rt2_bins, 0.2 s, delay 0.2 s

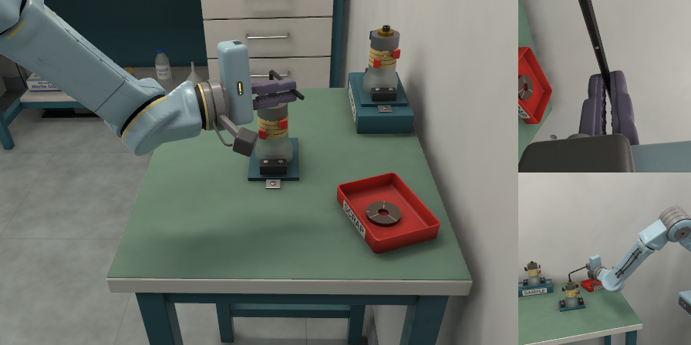R 627 -187 179, 34 -94 -1, 14 4 99, 5. Camera 7 -191 504, 80 6 -60, 5 -100 -4

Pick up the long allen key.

0 127 128 127 128 125 128 253
